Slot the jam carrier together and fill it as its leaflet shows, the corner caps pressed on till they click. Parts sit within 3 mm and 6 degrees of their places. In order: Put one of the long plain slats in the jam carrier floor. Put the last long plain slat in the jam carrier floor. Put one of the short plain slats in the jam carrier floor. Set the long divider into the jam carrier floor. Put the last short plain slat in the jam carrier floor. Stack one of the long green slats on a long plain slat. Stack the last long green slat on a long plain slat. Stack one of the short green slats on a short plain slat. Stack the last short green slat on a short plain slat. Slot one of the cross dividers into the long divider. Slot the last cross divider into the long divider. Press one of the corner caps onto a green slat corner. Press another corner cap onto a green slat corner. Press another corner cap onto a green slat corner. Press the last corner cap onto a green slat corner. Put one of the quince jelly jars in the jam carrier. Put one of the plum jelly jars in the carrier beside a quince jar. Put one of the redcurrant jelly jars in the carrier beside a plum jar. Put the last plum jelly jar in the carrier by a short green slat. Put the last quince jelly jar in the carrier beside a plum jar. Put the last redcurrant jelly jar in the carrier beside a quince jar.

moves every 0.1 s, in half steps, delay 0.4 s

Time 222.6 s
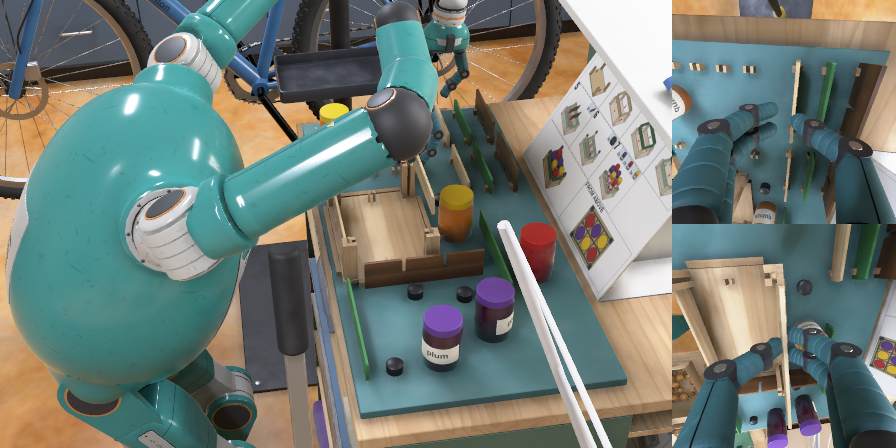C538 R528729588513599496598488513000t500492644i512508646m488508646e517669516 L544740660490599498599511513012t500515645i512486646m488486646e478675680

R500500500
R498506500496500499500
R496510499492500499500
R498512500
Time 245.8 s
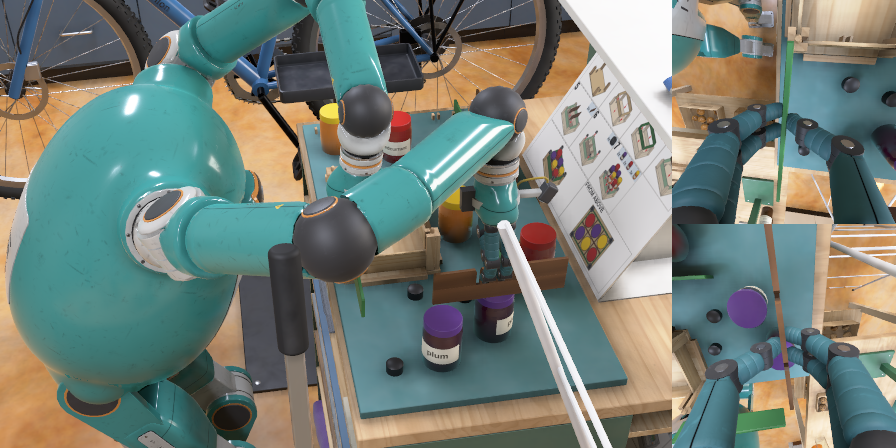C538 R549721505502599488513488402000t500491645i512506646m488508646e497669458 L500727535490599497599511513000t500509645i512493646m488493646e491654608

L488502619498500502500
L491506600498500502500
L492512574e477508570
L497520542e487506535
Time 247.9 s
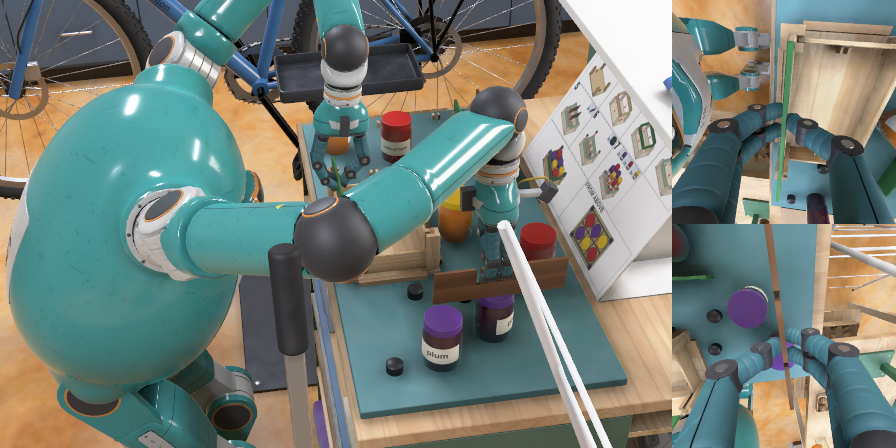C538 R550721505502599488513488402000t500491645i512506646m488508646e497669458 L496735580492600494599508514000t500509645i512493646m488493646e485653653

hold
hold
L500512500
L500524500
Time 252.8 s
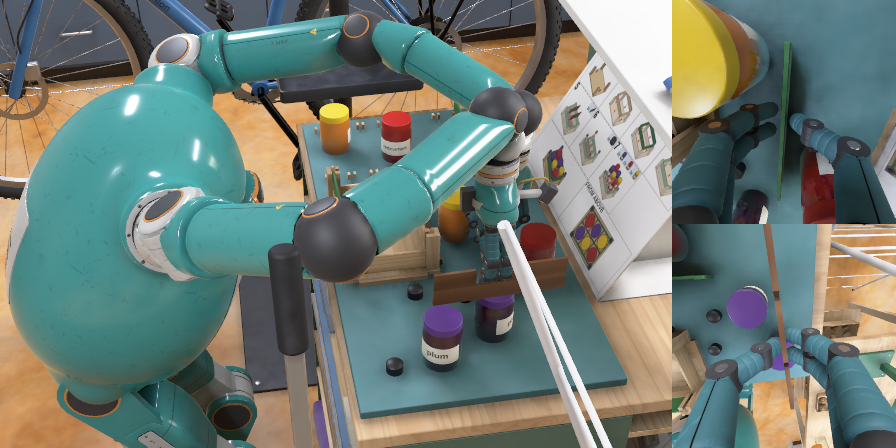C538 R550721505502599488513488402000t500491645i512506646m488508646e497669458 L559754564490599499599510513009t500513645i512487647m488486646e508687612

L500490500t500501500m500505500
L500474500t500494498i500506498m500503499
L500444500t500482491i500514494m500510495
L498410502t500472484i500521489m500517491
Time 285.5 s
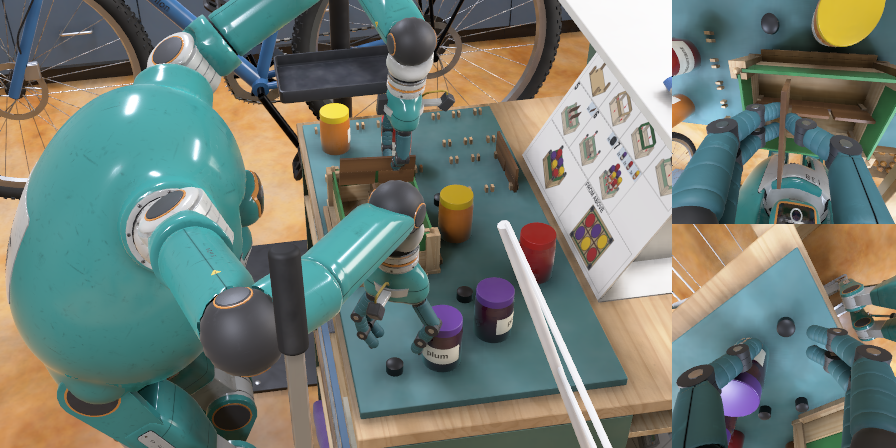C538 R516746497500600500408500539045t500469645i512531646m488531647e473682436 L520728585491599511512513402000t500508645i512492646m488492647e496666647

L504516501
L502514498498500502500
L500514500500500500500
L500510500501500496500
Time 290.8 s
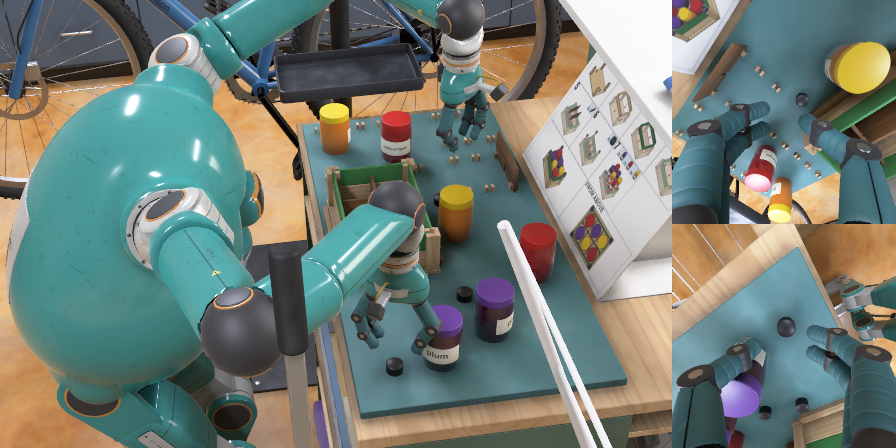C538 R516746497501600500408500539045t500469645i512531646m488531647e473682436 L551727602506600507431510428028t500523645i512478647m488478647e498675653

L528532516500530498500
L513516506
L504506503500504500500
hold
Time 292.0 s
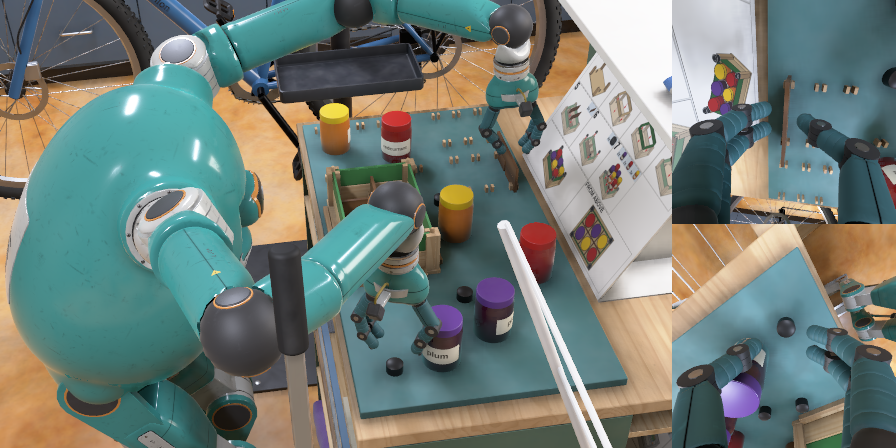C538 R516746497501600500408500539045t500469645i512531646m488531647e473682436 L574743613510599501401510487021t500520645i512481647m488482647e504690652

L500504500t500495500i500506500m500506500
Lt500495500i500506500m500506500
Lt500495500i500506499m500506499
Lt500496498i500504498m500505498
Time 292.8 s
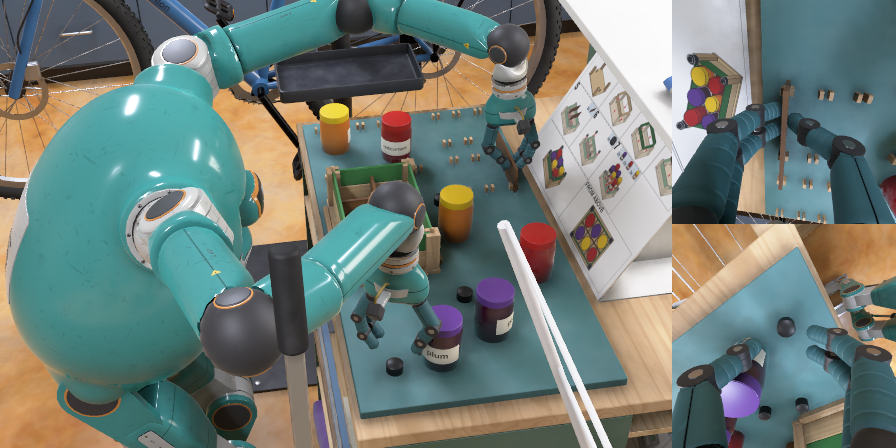C538 R516746497501600500408500539045t500469645i512531646m488531647e473682436 L574750613511599501401511486001t500511646i512492647m488492648e504692652

L491436491500490500500
L480414481500478500500e492446487
L462408467502464500500
L444420450504448501500
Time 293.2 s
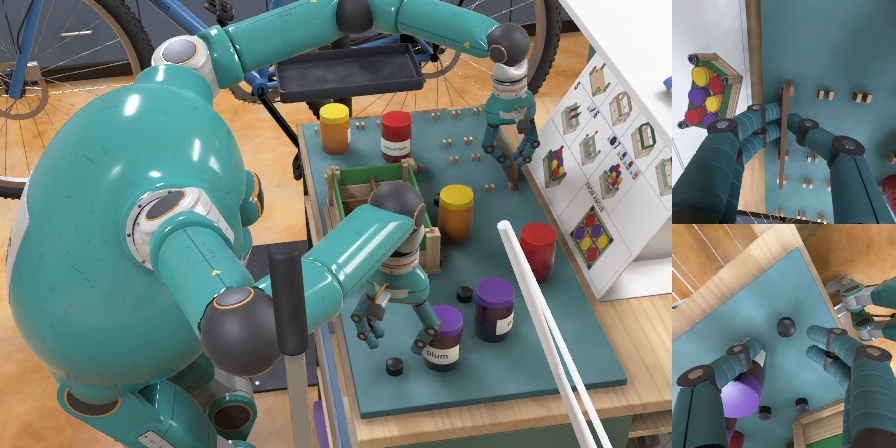C538 R516746497500600500408500539045t500469645i512531646m488531647e473682436 L574747613511599501401511487000t500509644i512493646m488493647e504691652

L430448436504436503500
L419474427504430503500
L413492424504428503500
L413498422504426503500
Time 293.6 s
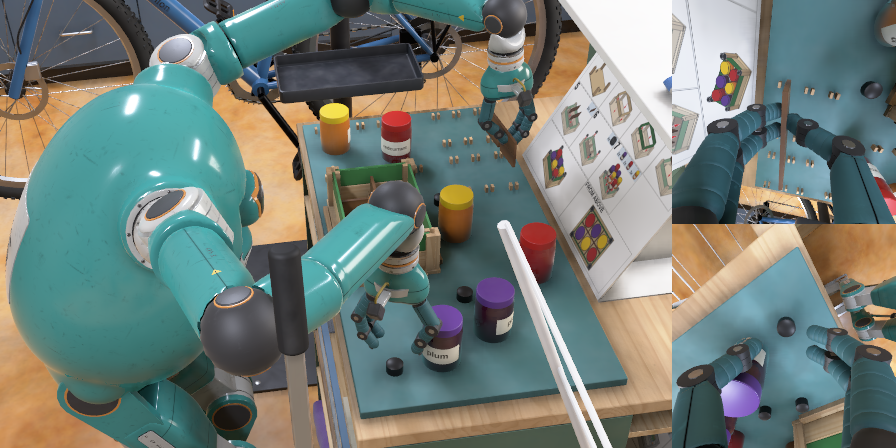C538 R516746497501600500408500539045t500469645i512531646m488531647e473682436 L567730608510599504406511467000t500509644i512493646m488493646e502679649

L413500422503426504500e497474461
L415500422501426504500e496470455
L419500427501428504500
L424502434501432504500
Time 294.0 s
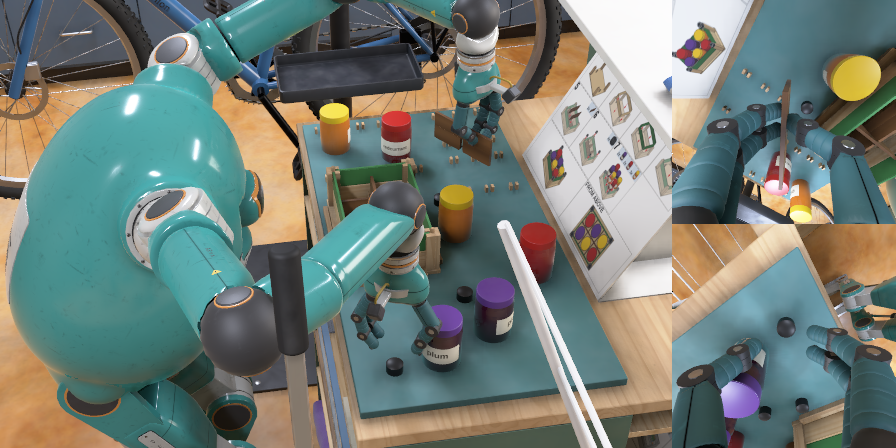C538 R516746497500600500408500539045t500469645i512531646m488531647e473682436 L550725592505599511435511425000t500509644i512493646m488493646e501672643

L439504446501442504500
L455510460502454502500
L473516476500472502500
L487520490498486502500
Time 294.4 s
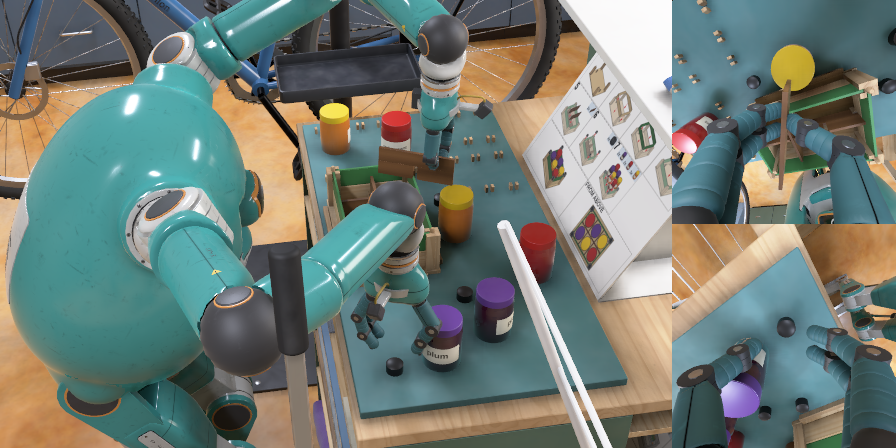C538 R516746497501600500408500539045t500469645i512531646m488531647e473682436 L531725576496599513482512402000t500509644i512493646m488493646e500667634

L496514497
hold
L500500500500500500500
hold
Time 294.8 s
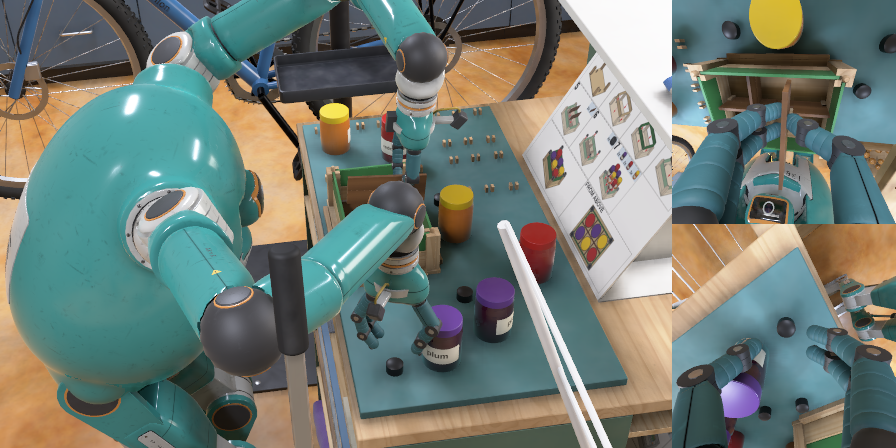C538 R516746497501600500408500539045t500469645i512531646m488531647e473682436 L522727568491599511511512401000t500509644i512493646m488493646e500666631

hold
L502506502498500502500
L501514504496500503500
L502516502496500503500
L502514500
L502512500500500498500
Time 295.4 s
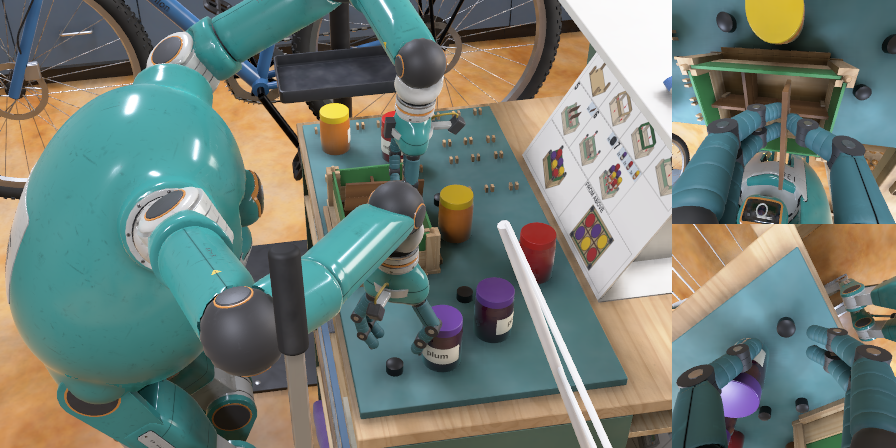C538 R516746497501600500408500539045t500469645i512531646m488531647e473682436 L522729568490599511512512401000t500509644i512493646m488493646e501667631

L500510500501500496500
L498508500501500492500
L498506500501500490500
L496504499501500490500
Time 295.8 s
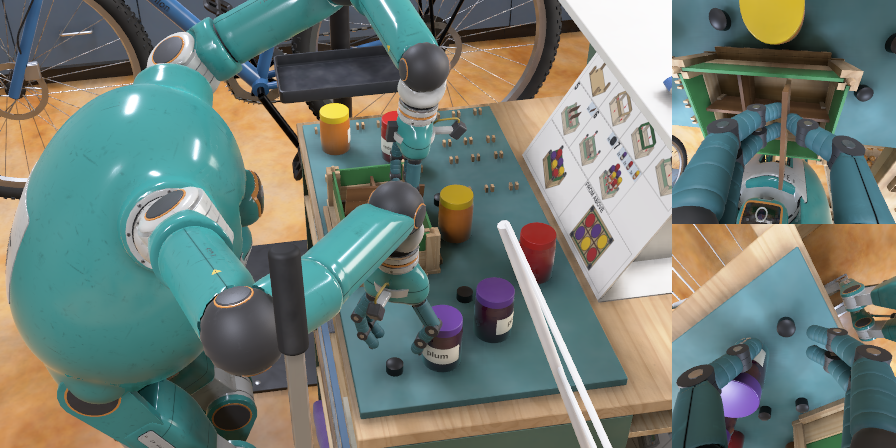C538 R516746497501600500408500539045t500469645i512531646m488531647e473682436 L523732569489599508512510401000t500509644i512493646m488493646e501669632

L494504499501500490500
hold
hold
Lt500475485m500523487
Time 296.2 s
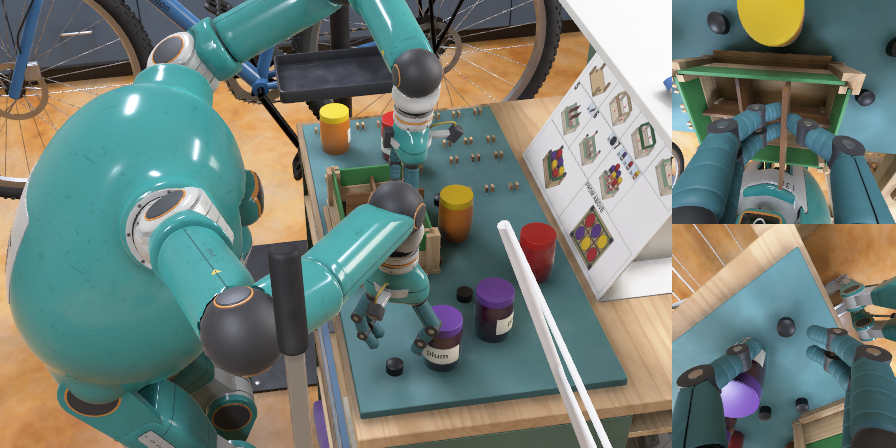C538 R516746497501600500408500539045t500469645i512531646m488531647e473682436 L522734568495599509513510401000t500509644i512493646m488493646e501668633

hold
L500502500
L500512502
L500522502
L500526500e503504496
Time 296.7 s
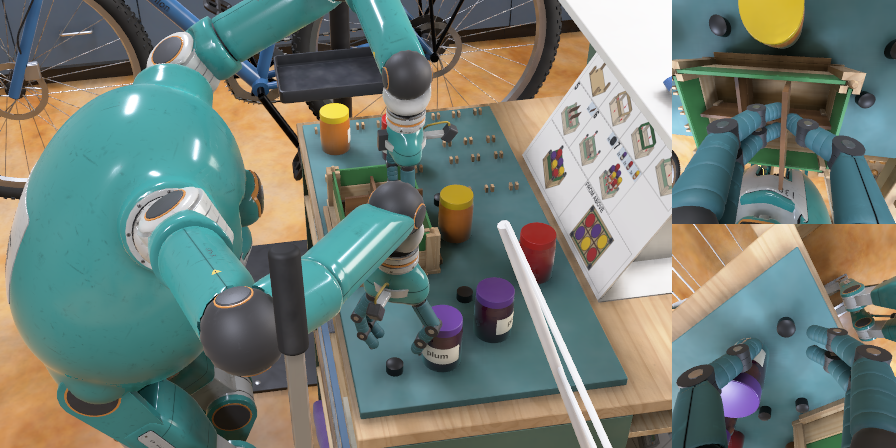C538 R516746497501600500408500539045t500469645i512531646m488531647e473682436 L522734568498600510513510401000t500509644i512493646m488493646e500667633

L500526500
L500520500
L500516500
L500512500
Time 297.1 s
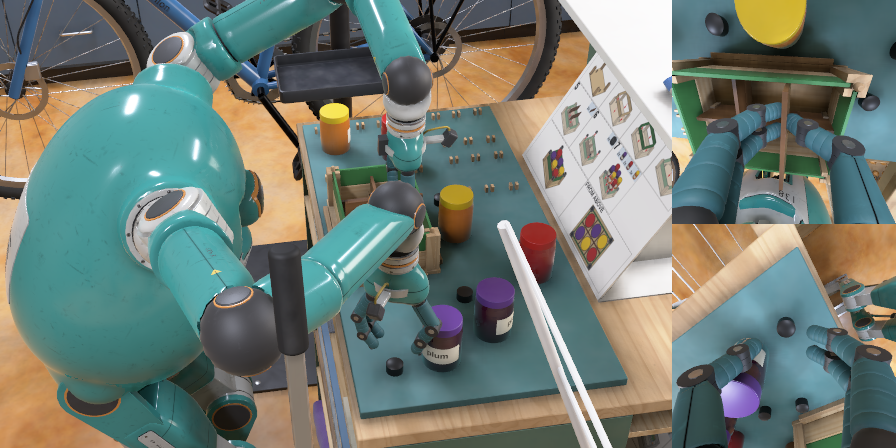C538 R516746497500600500408500539045t500469645i512531646m488531647e473682436 L522738569498599510513510401000t500509644i512493646m488493646e501668633

L500512500
L500512500
L500512500
L500508500
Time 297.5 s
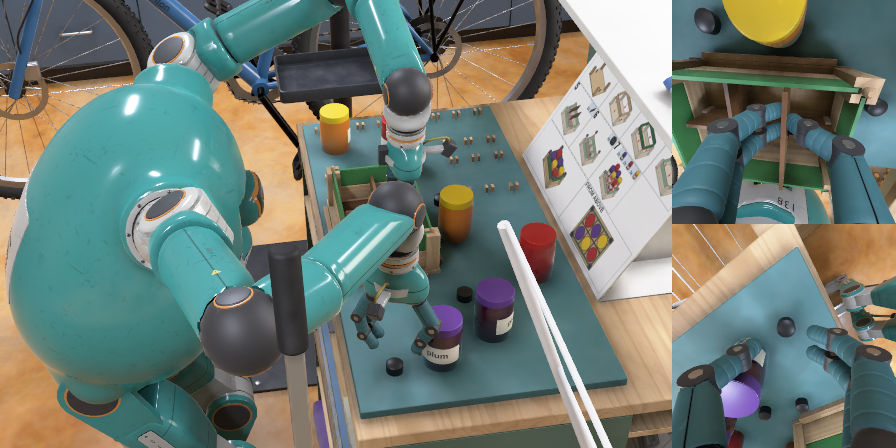C538 R516746497501600500408500539045t500469645i512531646m488531647e473682436 L522742569498599510513510401000t500509644i512493646m488493646e502670633

hold
hold
R500516502t500504500i500496500m500496500 L500506500
R500534502t500505500i500495500m500495500 L500514500
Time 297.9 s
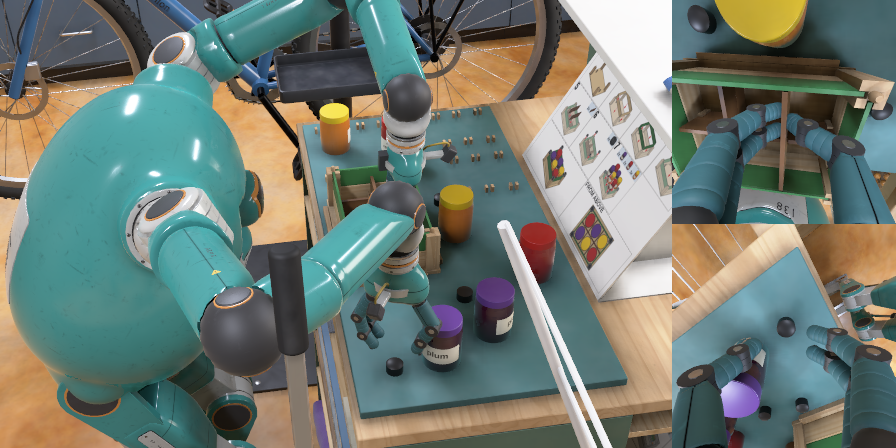C538 R516746497501600500408500539045t500469645i512531646m488531647e473682436 L522744569498600510513510401000t500509644i512493646m488493646e502671633

R500544500 L500518500
R500544500t500505500i500495500m500495500 L500516500
R500534500t500505500i500495500m500495500 L500512500
R500522500t500505500i500495500m500495500 L500510500
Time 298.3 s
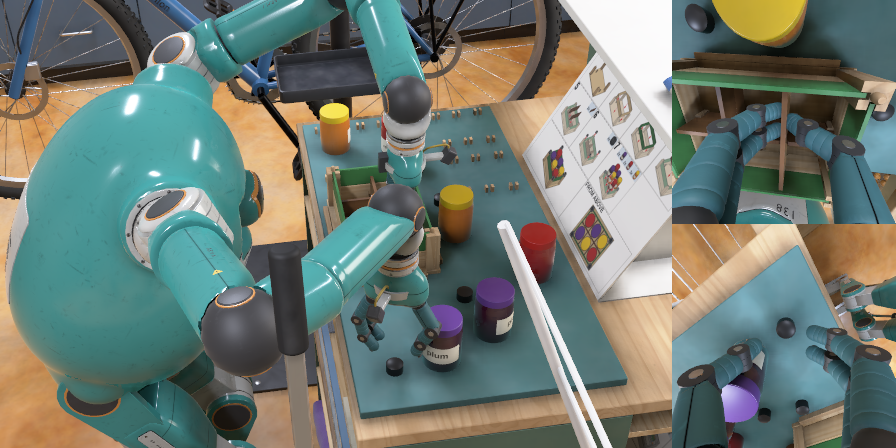C538 R516750497500600500408500539040t500471645i512528646m488528647e473682436 L522746569498600510513510401000t500509644i512493646m488493646e503672633

Rt500505500i500495500m500495500
R500504500t500505500i500495500m500495500
Rt500505500i500495500m500495500
R500500500t500505500i500495500m500495500
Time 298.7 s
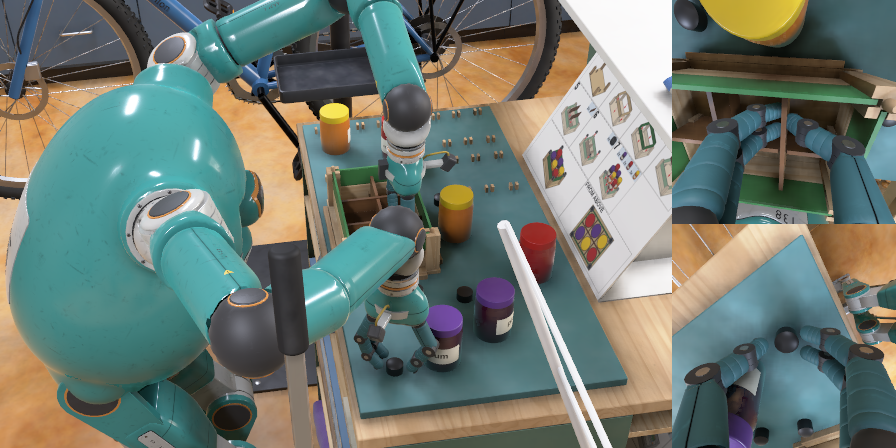C538 R516757497500600500408500539028t500477645i512523646m488523647e475683437 L522748569498599510513510401000t500509644i512493646m488493646e503673632

Rt500499500i500498500m500495500 Lt500480490i500515493m500518491
Rt500510496i500493497m500493497 Lt500493497i500505498m500506497
R500498500t500521490i500485493m500485493 L500502500t500501500i500499500m500499500
R500484500t500530484i500479490m500479490 L500500500t500502500i500498500m500498500
R500466502t500528485i500480491 L500498500t500503500i500497500m500497500
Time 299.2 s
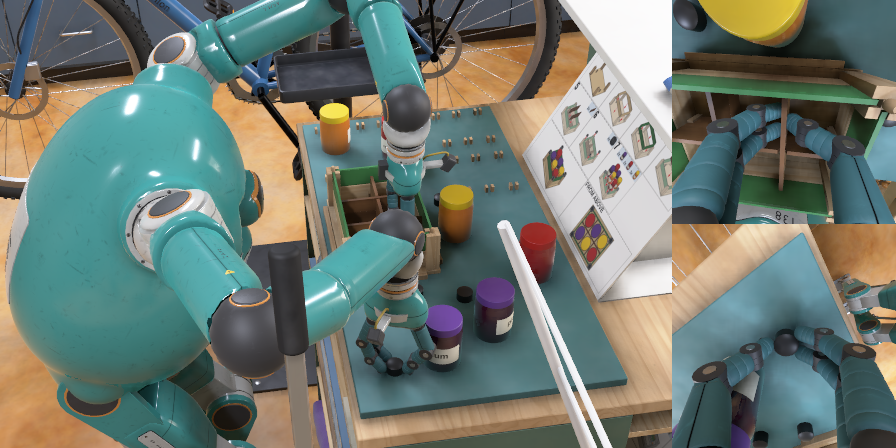C538 R516758497501600500408500539019t500482646i512518647m488518647e475683437 L522748569498600510513510401000t500509644i512493646m488493646e503673632

R498436516t500527486i500479492 L500486500t500504500i500496500m500496500
R491412537i500479491 L500468502t500506500i500494500m500493500
R481406566e532454532 L501442504500502498500t500504500m500495500
R472414593 L507424509500504498500
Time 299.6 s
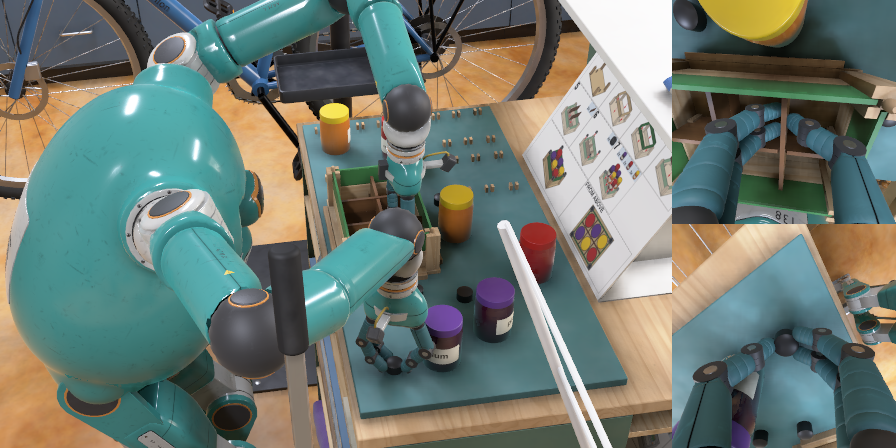C538 R516755497501600500408500539015t500484644i512516646m488516646e474683436 L522748569498599510513510401003t500511645i512491646m488491647e503673632

R467438611 L518430529498514500500t500500501
R464468618 L532456551496526501500
R464488622e568438598 L547498575492536501500
R464498618e561442605 L557536588490544501500e493538582
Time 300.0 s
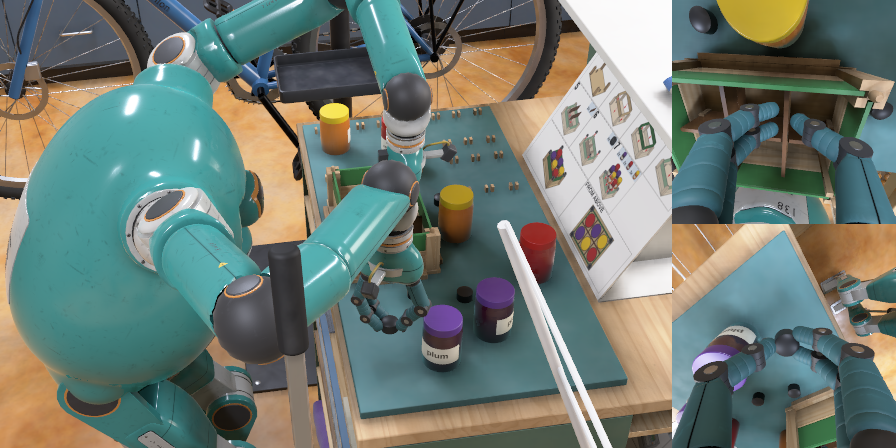C538 R513737508501600500408501539015t500484644i512516646m488516646e480674443 L522739569499600510512510401013t500516645i512485646m488485647e501668634

R471506601e550458597 L559558590492544501500e496546576
R475512579e536472579 L552564581492542501500e496548564
R486518549 L539554560494532501500e498544546
R493520523 L524532535496520499500e496524528
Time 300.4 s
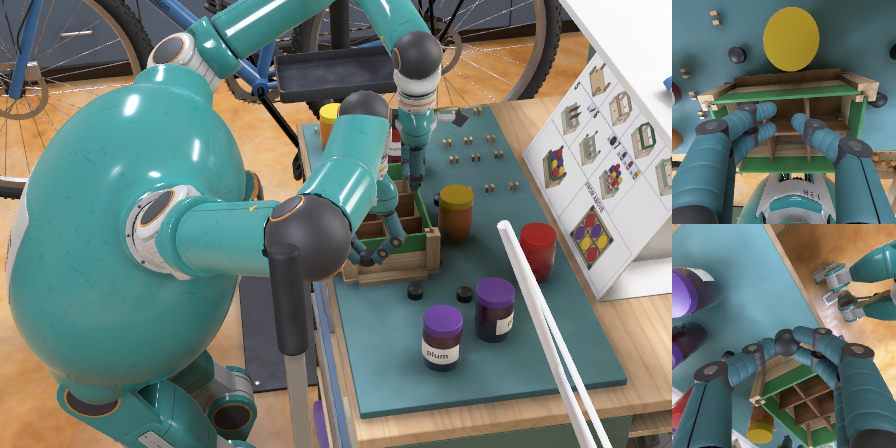C538 R505730533501600499408501539015t500484644i512516646m488516646e495660463 L530733582500600505490505401014t500516646i512485646m488485647e499672648

R497514506 L510512515e499508510
hold
R500502500
hold
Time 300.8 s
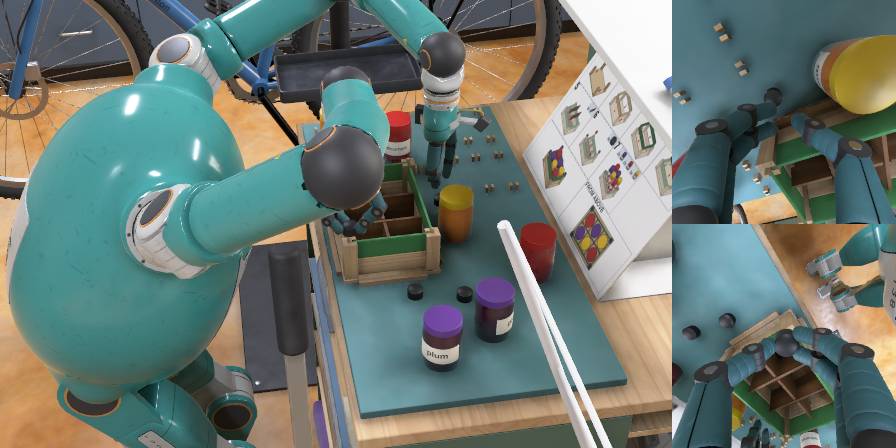C538 R501733548501600500408501539015t500484644i512516646m488516646e501656476 L540745597500600500464500407014t500516646i512484646m488485647e498680658

hold
hold
R502504500 Lt500508500i500492500m500492500
R502508502500500498500 Lt500516500i500485500m500484500
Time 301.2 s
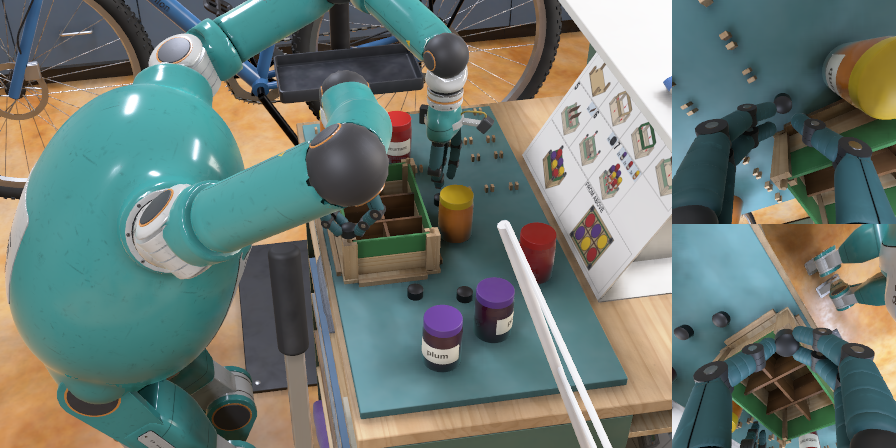C538 R500734548501600500408500539015t500484644i512516646m488516646e501656476 L541746598500600500462500407014t500516646i512484646m488485647e498680659

R502512502
R500512500 Lm500490500
R500512500
R500512500
R500512500
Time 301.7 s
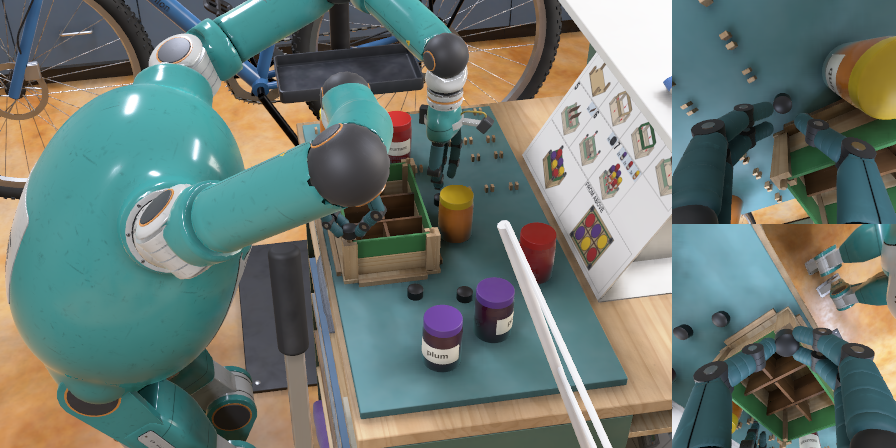C538 R501735549501600500408501539015t500484644i512516646m488516646e501657477 L541746598501600500463500407026t500522646i512479646m488479647e498680659

R500510500
R500510500
R500512500
R502512500
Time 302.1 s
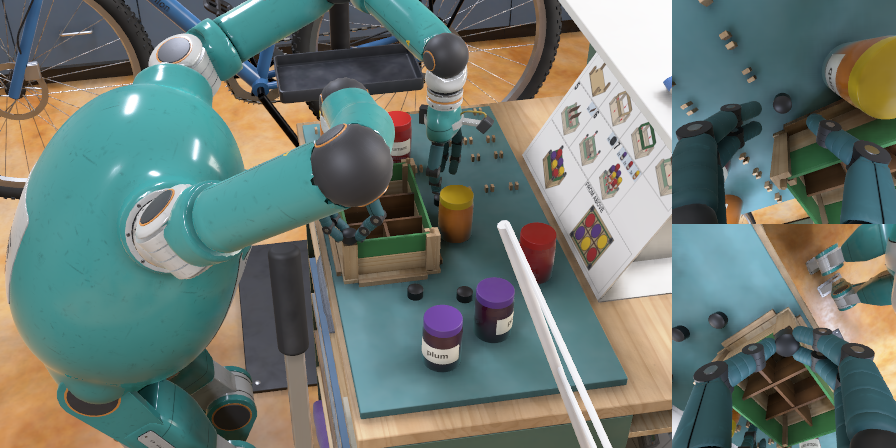C538 R501738549501600500408501539014t500485644i512517646m488516646e503658477 L541746598501600500463500407045t500532646i512470646m488469647e498680659

R502514500
hold
hold
hold
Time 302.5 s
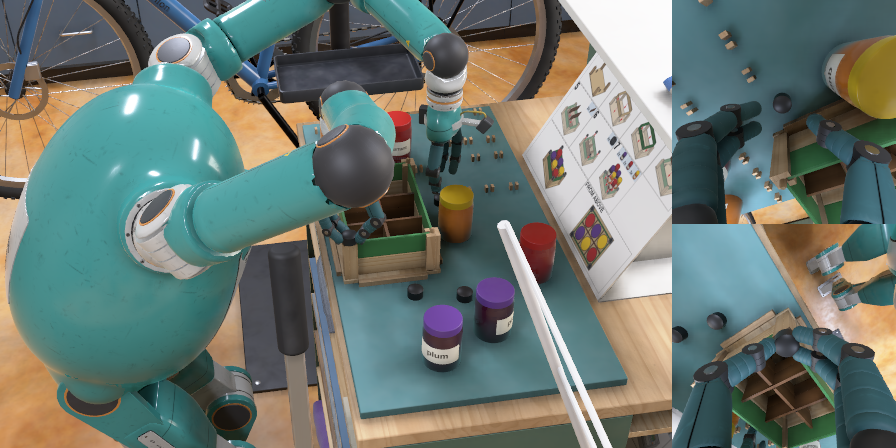C538 R501739549502600501408501539014t500484644i512516645m488516645e503658477 L541746598501600500463500407045t500532646i512470646m488469647e498680659

hold
L504500501
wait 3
R502506500 L500516502t500494500i500505500m500505500
R500500500 L500534502
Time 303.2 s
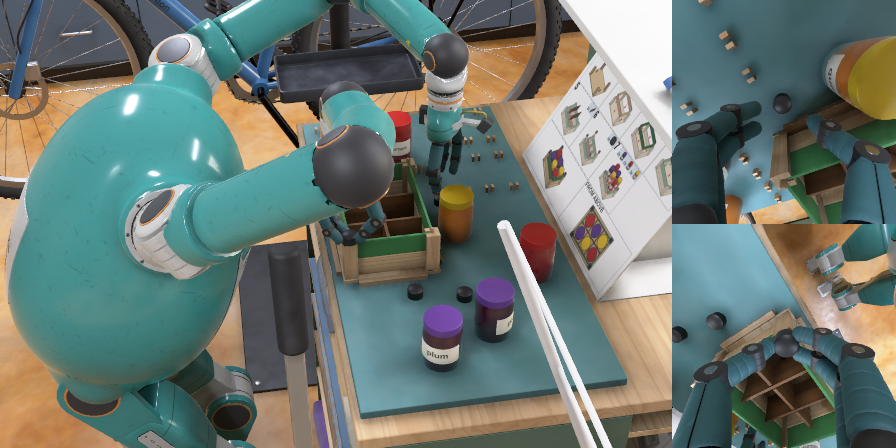C538 R501739549501600501408501539014t500484644i512516645m488516645e503658477 L541746598501600500462500407045t500532646i512470646m488469647e498680659

R502498500 L500544502m500505500
R502496500 L500540500t500494500i500504500m500505500
L500534500t500494500i500504500m500505500
R500496500 L500522500t500494500i500504500m500505500
L500512500t500494500i500504500m500505500
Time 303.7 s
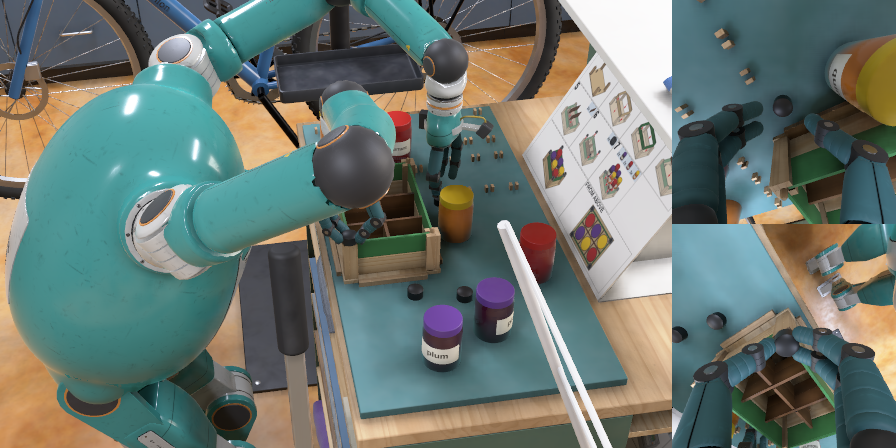C538 R501738549501600500408501539014t500484644i512516645m488516645e503658477 L541751598500600500463500407037t500527646i512473646m488473647e499683659

Lt500494500i500504500m500505500
Lt500494500i500504500m500505500
Lt500494500i500504500m500505500
Lt500500499i500504500m500501499
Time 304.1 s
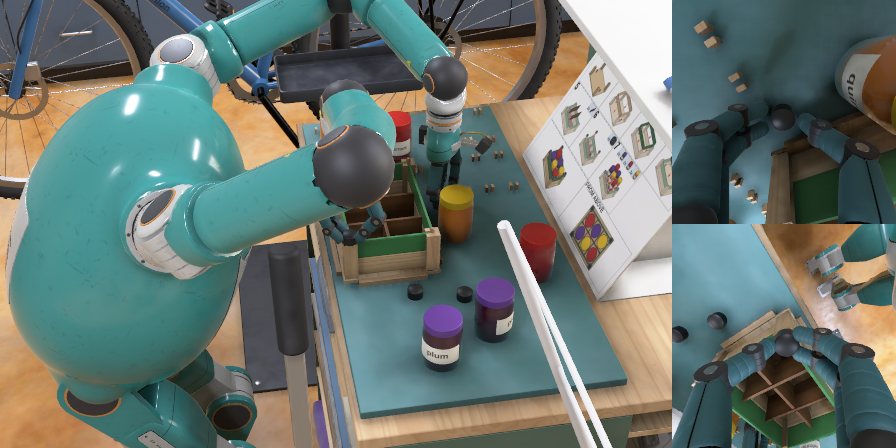C538 R501738549501600500408501539015t500484644i512516646m488516646e503658477 L541757598501600500463500407027t500522646i512477646m488478647e500686659

Lt500493497i500503499m500505498
Lt500482492i500512496m500514495
Lt500472486i500519492m500521491
Lt500471484i500522491m500524490
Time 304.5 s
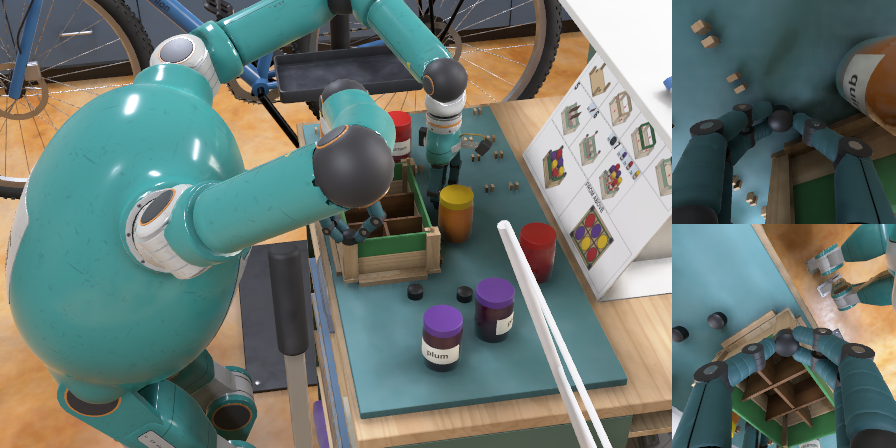C538 R501738549501600501408501539015t500484644i512516646m488516646e503658477 L541757598501600500463500407018t500517646i512481647m488481647e500686659

Li500522490
Lt500473485m500525489
Lt500478489i500518493m500521492
R500500500t500514494i500489496m500489496 L498494500t500481491i500516494m500518493
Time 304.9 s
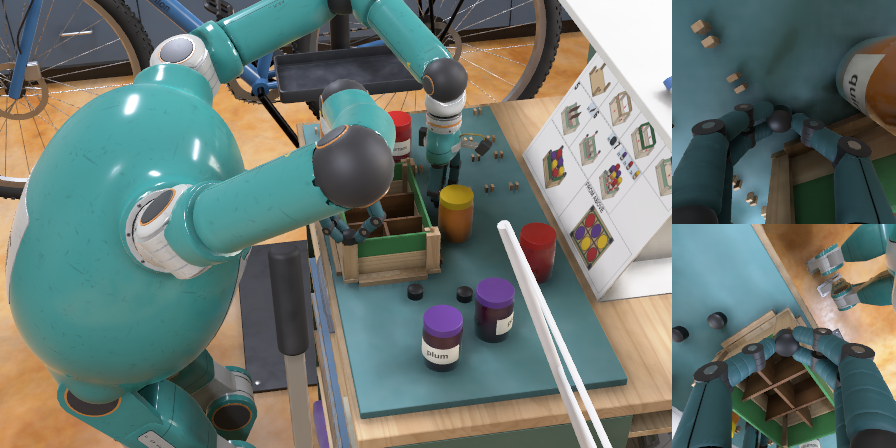C538 R501738549501600500408501539015t500484644i512516646m488516646e503658477 L541757598501600500463500407015t500514645i512482646m488482647e500686659

R500502500t500499500i500499500m500499500 L498480500
Rt500499500i500501500m500501500 L500454500
Rt500498500i500503500m500503500 L500424500
R502490500t500497500i500504500m500504500 L490408503
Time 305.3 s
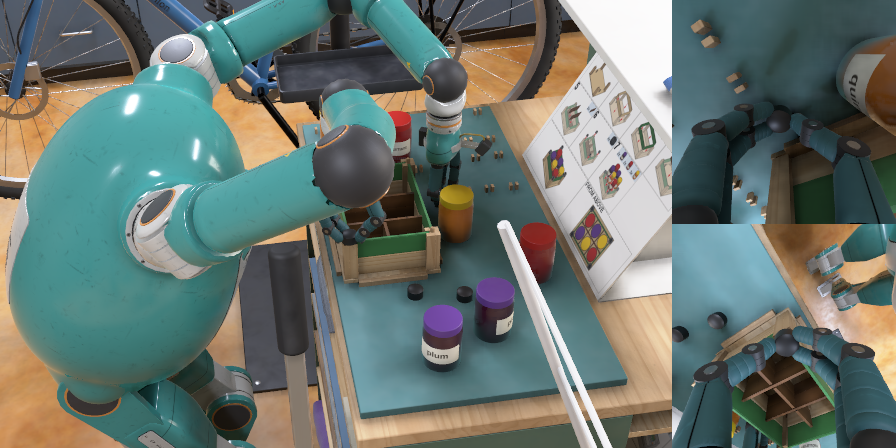C538 R501738549501600500408501539015t500484644i512516646m488516646e503658477 L541757598500600500463500407014t500514645i512482646m488482647e500686659

R502472500t500492500i500508500m500508500 L468408510e472450512
R508456497500494500500t500488500i500513500m500512500 L448428515
R523446493498484500500i500510500m500510500 L435458520
R550454486498466500500i500506500e492502481 L445488517502502502500t500478489i500518493m500520492
